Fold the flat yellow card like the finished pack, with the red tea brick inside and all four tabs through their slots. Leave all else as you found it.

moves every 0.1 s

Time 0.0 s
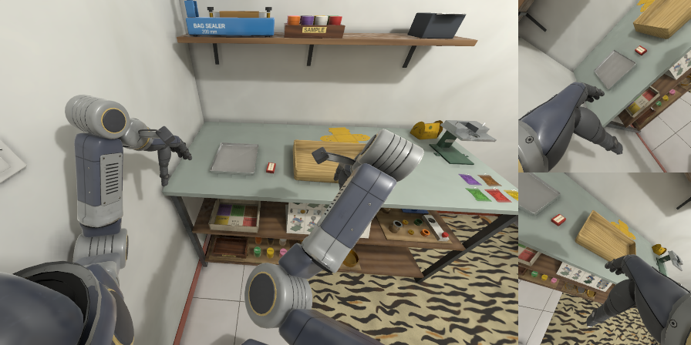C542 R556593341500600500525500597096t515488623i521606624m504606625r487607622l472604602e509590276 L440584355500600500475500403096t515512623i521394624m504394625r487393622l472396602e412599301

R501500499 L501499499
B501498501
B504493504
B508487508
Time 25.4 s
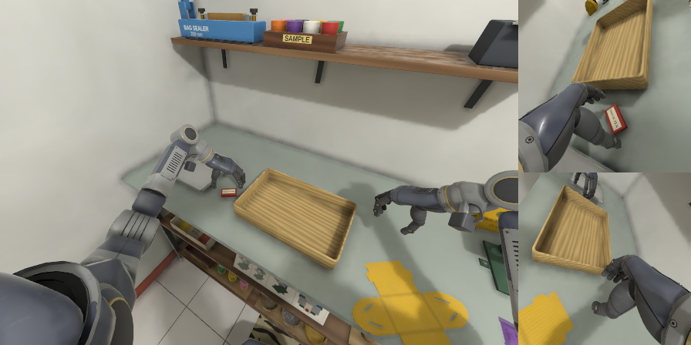C542 R589604325500600500444500583055t515512624i521582625m504582625r488582622l472584609e610603247 L470626379500600500400500493081t515500625i521407626m504402625r487402622l472402605e424598311

L500528499t500489500i500510500m500512500r500512500
L500520499t500492499i500509499m500512500r500512500l500508503
L500510499t500490499i500510499m500512500r500512500l500513503
L500504499t500499500i500499500m500503500r500506500l500509502
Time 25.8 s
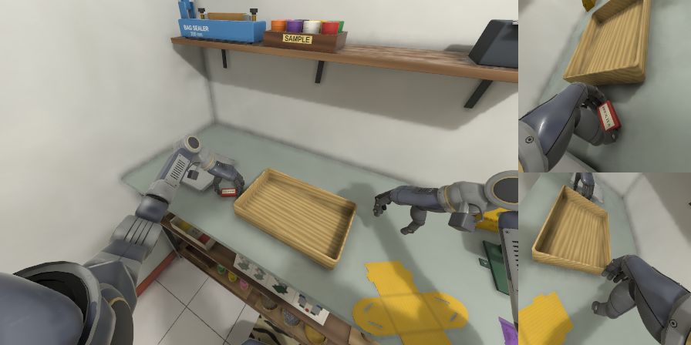C542 R589604325500600500444501583055t515512624i521582625m504582625r488582622l472584609e610603247 L470633379500600500400500493058t515490624i521417625m504417625r488417621l472414609e425601309

Lt500495500i499500500m500500499r500504500l500506500
Lt500491500i500503500m500500499
Lt500488499i500507500m500502500r500503500l500502500
Lm500503500
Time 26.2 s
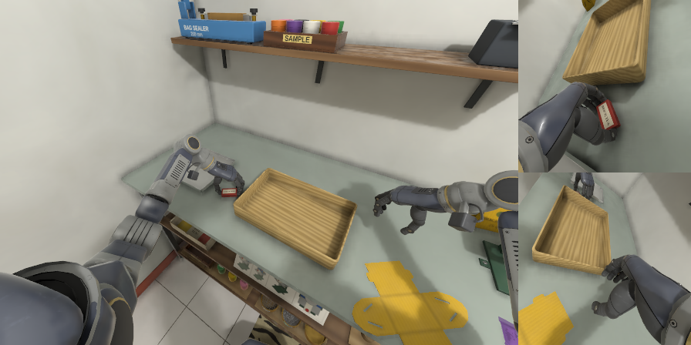C542 R589604325500600500444501583055t515512624i521582625m504582625r488582622l472584609e610603247 L470634379500600500400500493056t515487624i521416625m504415625r488420622l472418609e425601309

Lt501489499i500508500m500505500r500502500l500502500
hold
Lr500501500
L500500499e497496501
L500495499
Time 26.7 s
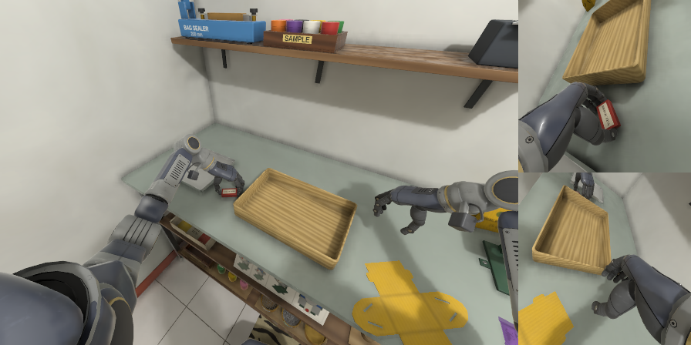C542 R589604325500600500444501583055t515512624i521582625m504582625r488582622l472584609e610603247 L470633379500600500400500493056t515487624i521416626m504416625r488421622l472420609e425601309

L499487499
L499476499
L500468499
L503465497
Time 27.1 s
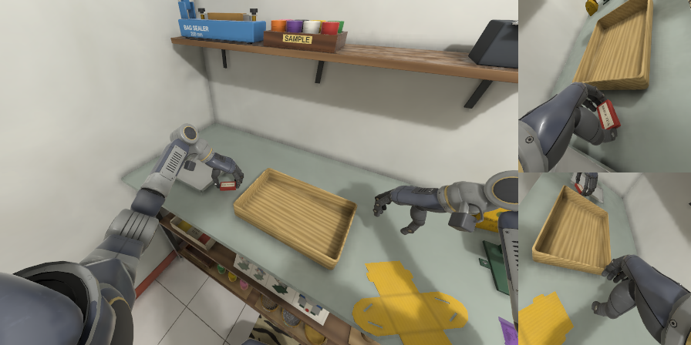C542 R589604325500600500444501583055t515512624i521582625m504582625r488582622l472584609e610603247 L470622379500600500400500493056t515487624i521417626m504416625r488421622l472420609e424597311

L506465494500499500500
L513466488500498500500
L522469482500497500500
L530477476500496500500e503501501
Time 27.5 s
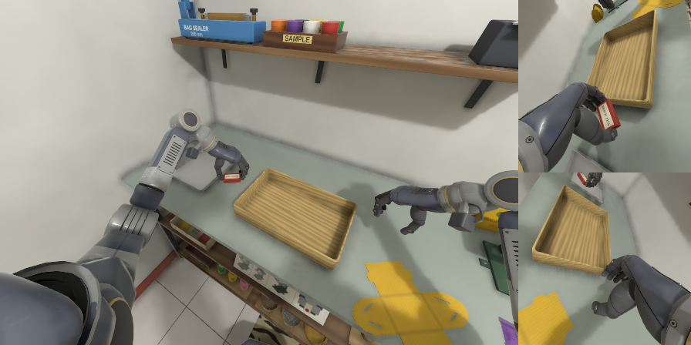C542 R589604325500600500444501583055t515512624i521582625m504582625r488582622l472584609e610603247 L477608373500600500401500490056t515487624i521417626m504416625r488421622l472420609e424595313

L535485471500496500500e505505499
L537491469500496500500e508507499
L536494470500496499500
L529497476499497499500
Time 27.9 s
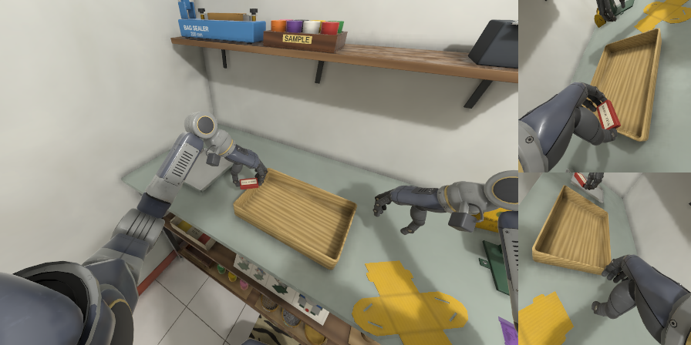C542 R589604325500600500444500583055t515512624i521582625m504582625r488582622l472584609e610603247 L493604361500600500401500484056t515487624i521417626m504416625r488421622l472420609e427598312

L519498484
L509499492500499500500
hold
hold
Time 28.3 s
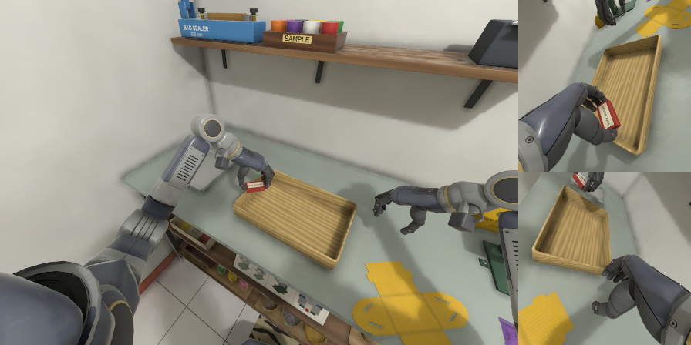C542 R589604325500600500444500583055t515512624i521582625m504582625r488582622l472584609e610603247 L496603358500600500402500482056t515487624i521417626m504416625r488421622l472420609e429599312

R499500499
hold
B496495499
B490486497
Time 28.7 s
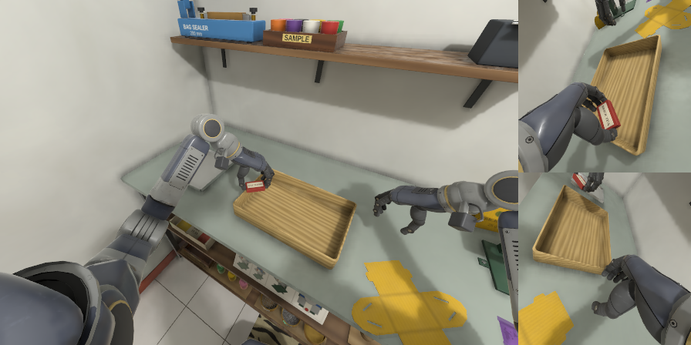C542 R589604324501600499444501583055t515512624i521582625m504582625r488582622l472584609e611603247 L496604357500600500402500482056t515487624i521417626m504416625r488421622l472420609e429599311

B483476496
B477468494
B471460492
B466454491
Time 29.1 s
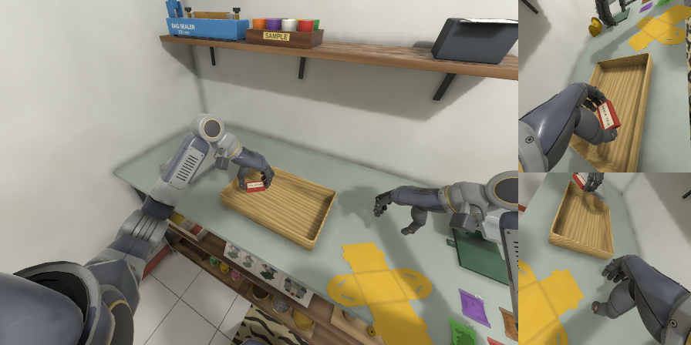C542 R589604324501600500444501583055t515512624i521582625m504582625r488582622l472584609e608603249 L496603357500600500402500482056t515487624i521417626m504416625r488421622l472420609e427599313

B463450490
B462448490
B462448490
B463449490
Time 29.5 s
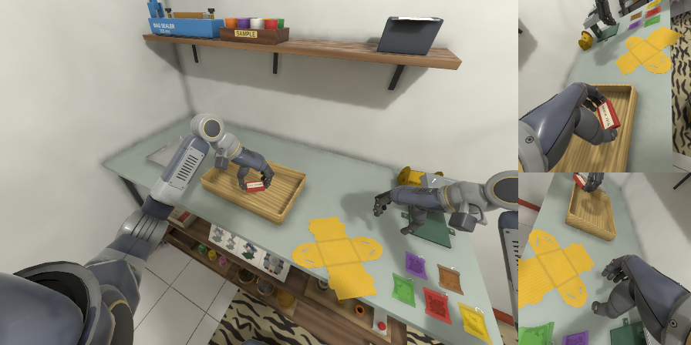C542 R589604325500600500444500583055t515512624i521582625m504582625r488582622l472584609e608603250 L496603358500600500402500482056t515487624i521417626m504416625r488421622l472420609e426599314

B465453490
B469458492
B474465493
B480472495
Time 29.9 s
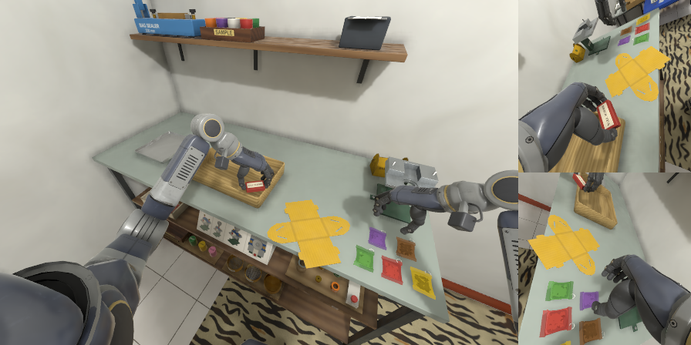C541 R589604325500600500444500583055t515512624i521582625m504582625r488582622l472584609e608603250 L496603358500600500402500482056t515487624i521417626m504416625r488421622l472420609e427599314

B487481496
B494491498
hold
hold
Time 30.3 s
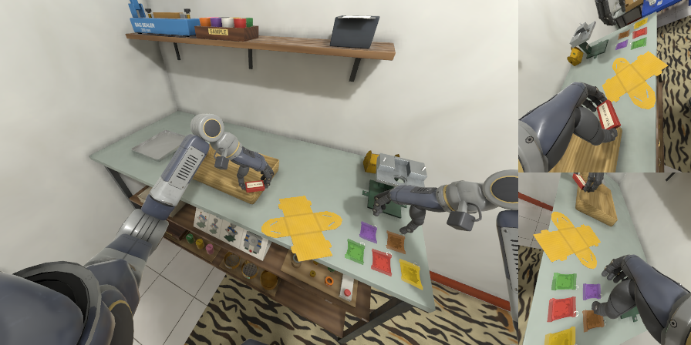C542 R589604325500600500444500583055t515512624i521582625m504582625r488582622l472584609e610603247 L496604358500600500402500482056t515487624i521417626m504416625r488421622l472420609e429599312

hold
hold
hold
hold
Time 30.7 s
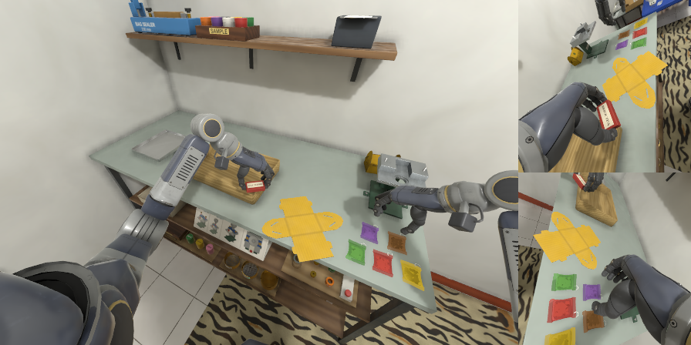C542 R589604325500600500444500583055t515512624i521582625m504582625r488582622l472584609e610603247 L496603358500600500402500482056t515487624i521417626m504416625r488421622l472420609e429599312

hold
hold
Ri500501500
Rt500496501i499505501m500493497r500497499 Lt502489499i499507499
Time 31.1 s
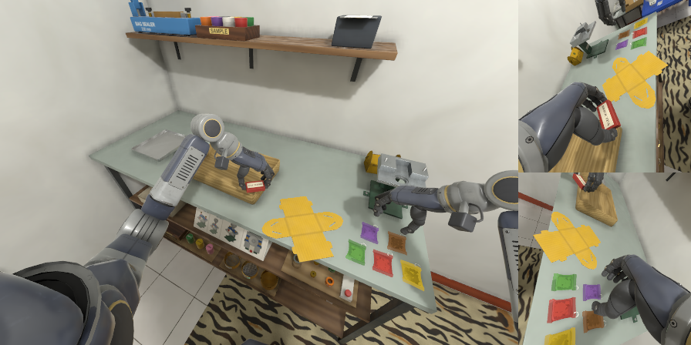C542 R589604325500600500444500583055t515512624i521582625m504582625r488582622l472584609e610603247 L496603358500600500402500482056t515487624i521417626m504416625r488421622l472420609e429599312

Rt500490501i497512501m501474485r500480492l502489500
Rt500483500i495519499m501465466r501463474l505466490
Rt500482499i495517498m501474460r502465457l506456468
Ri498510498m501488468r501480459l504470455
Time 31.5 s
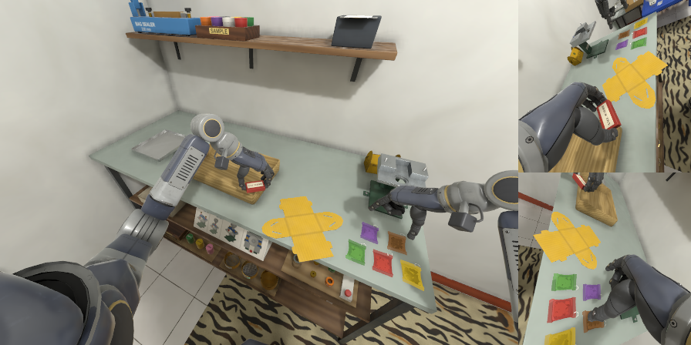C542 R589604325500600500444500583064t515495625i516601625m505546592r489545594l478548597e610603247 L496603358500600500402500482056t516487625i521417625m504416625r488421622l472420609e429599312

Rt500493499i499504499l501490467
Rt500497499m501499493r501500489l500500483
Rl501500496
R499501500500499500500t500506501i499495501r500500497l501501496 L501501498t499489499
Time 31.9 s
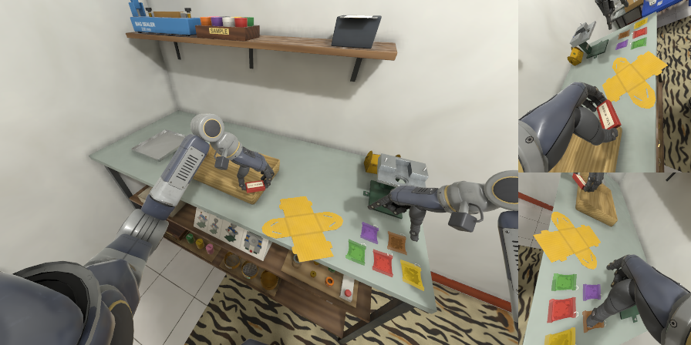C542 R589604325500600500444500583072t515488623i516605624m506543575r490540568l479538562e610603247 L496603358500600500402500482056t516487625i521417625m504416625r488421622l472420609e429599312

R496503505500497500500t500515502i499489502r500500498 L507504496
R491506513501494501500t500514501i500487501 L516508493
R486510522501489501500i500487495 L528513490
R482512528501485501500t500504500i500490490 L536517487
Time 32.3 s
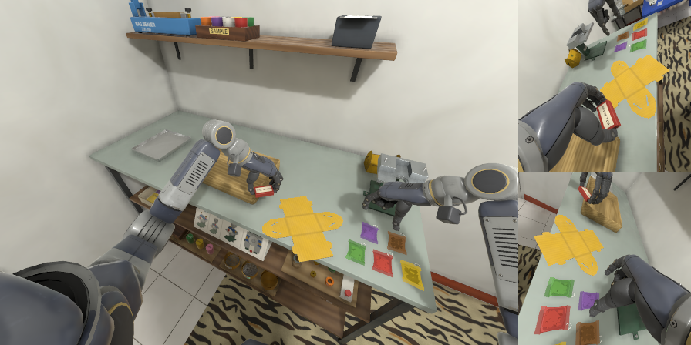C542 R584607332499600500434499575046t515504627i515587623m506543575r490540566l479539559e609602251 L505607355500600500402500482056t515487625i521417625m504416625r488421622l472420609e432601312

R480513532502484502500i500495492 L540519486
R479514533502484502500t500500497i500498494 L541519485
R479515533502483502500t500504494 L542519484500501500500
R480515531503484502500t500505492 L541518485e520501503
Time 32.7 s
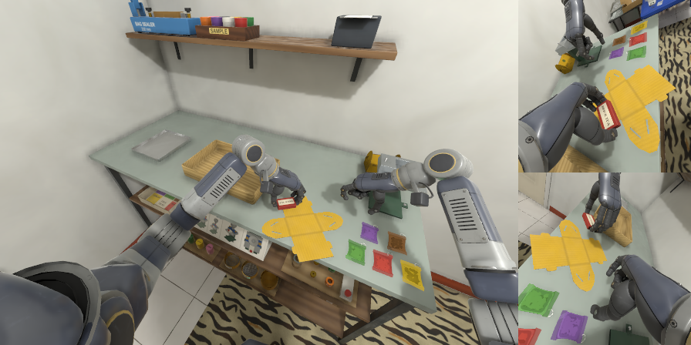C542 R575613347496600502417495556041t515507621i515583615m506543575r490540566l479539559e605598264 L524615348499600500401499483056t515487625i521417625m504416625r488421622l472420609e441604311

R483514526502486502500t500504493 L539518485e519501502
R487512520502489501500t500503497i500499500 L535516486e519501501
R493507511502494500500t500503501i501495499m500500498r500500499l500500499 L527512489e515500501
R497504504501498500500t500500498i500500499m500500499r499500500l500500501 L517508493
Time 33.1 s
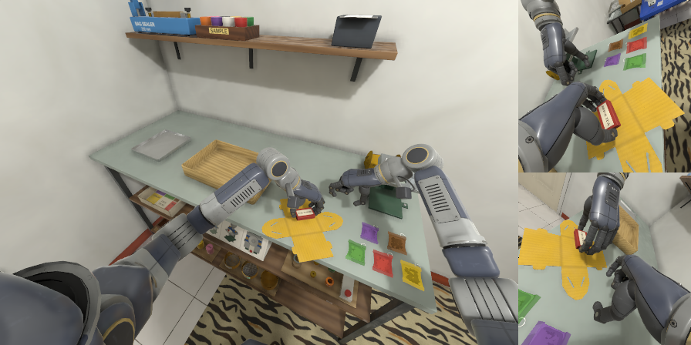C542 R571617354494600503410493544036t515511617i516580614m506543573r490540566l479539559e601594272 L537622343499600500401499483056t515487625i521417625m504416625r488421622l472420609e449605312

Rt500499499i500502501m500500501r500500501l500500501 L507503497
Rt500499497i500503501m500500501r500500501
R499500499500500500500i500501500 L499500500500500499500
hold
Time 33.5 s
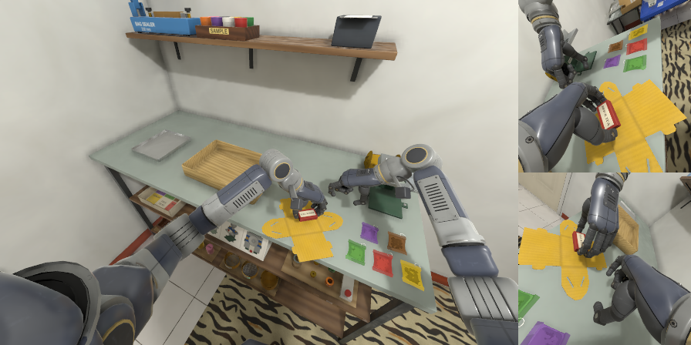C542 R571617355494600503410493544038t515510614i515583615m506543574r490540567l479539560e600594273 L538622343500600500401500483056t515487625i521417625m504416625r488421622l472420609e450605312

L499502499
L499506499
L499511499501501500500
L499518499
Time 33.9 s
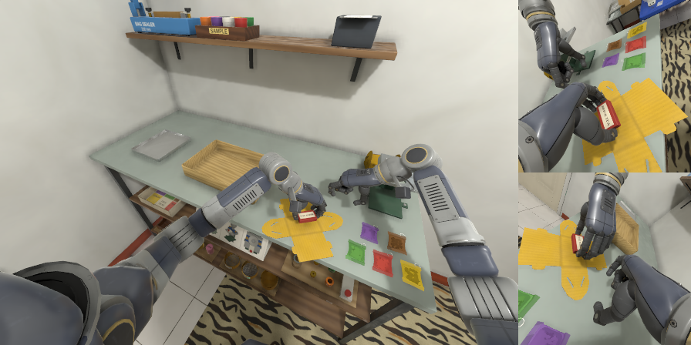C542 R571617355494600503410493544038t515510614i515583614m506543574r490540567l479539560e600594273 L538625343500600500401500484056t515487625i521417625m504416625r488421622l472420609e449606311

L499522498500501500500
L499519499
L499514499
L500508499
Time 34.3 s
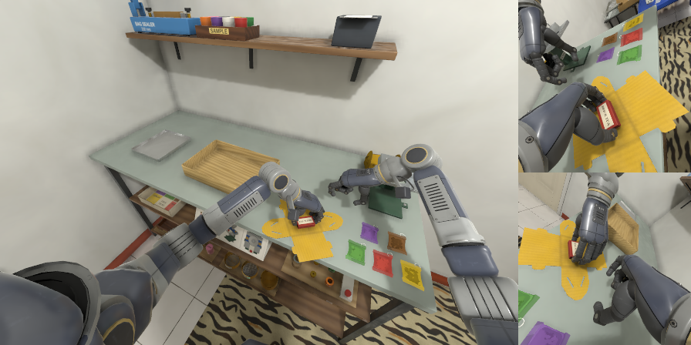C542 R571617355494600503410493544038t515510614i515583614m506543574r490540567l479539560e600594273 L538633343500600500401500485056t515487625i521417625m504416625r488421622l472420609e449610308

L500505499
hold
hold
Lt499490499i500506500
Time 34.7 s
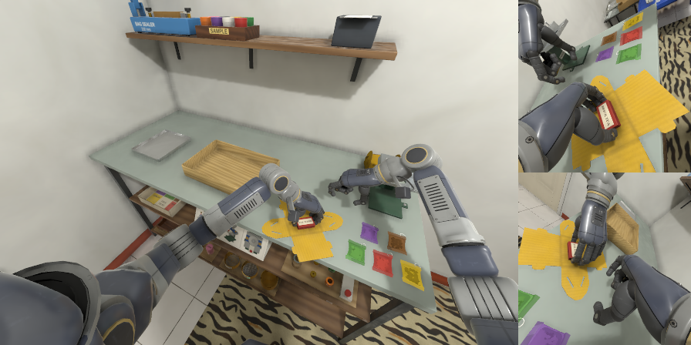C542 R571617355494600503410493544038t515510614i515583614m506543574r490540567l479539560e600594273 L539633343500600500401500485056t515487625i521417625m504416625r488421622l472420609e449610307

L499498499t500496500i500503500m500502500
L499493499t500501500i500499500m500499500
L499487500t500502500i500498500m500498500r500498500l500498500
L499482499t500503500i500497500m500497500r500496500l500496500
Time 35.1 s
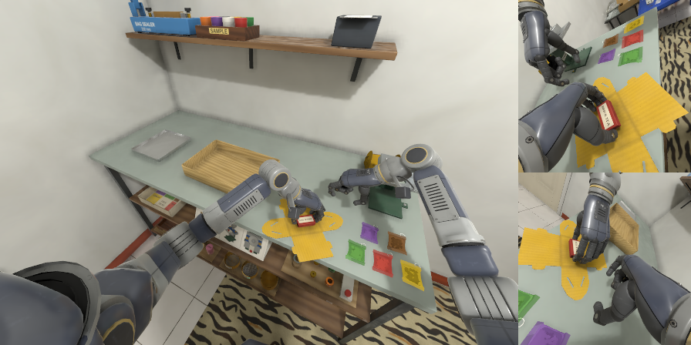C542 R571617355494600503410493544038t515510614i515583614m506543574r490540567l479539560e600594273 L538629343500600500401500485060t515489625i521415625m504414625r488420622l472418609e449609308

L499480499t500504500i500496500m500496500r500495500l500495500
L500484499t500507500i500495500m500495500r500490500l501492500
L500490499m500497500
L499495499
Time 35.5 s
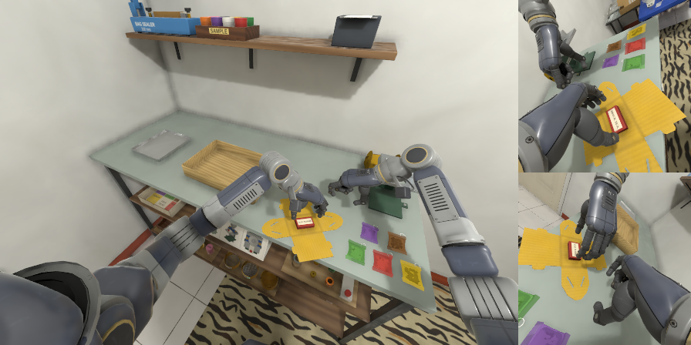C542 R571617355494600503410493544038t515510614i515583614m506543574r490540567l479539560e600594273 L538623343500600500401500485071t515496625i521410625m504410625r488410622l473409609e450606311

Lr500498500l500498499
hold
hold
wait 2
Lt500502500i499498500m500505499r500501500
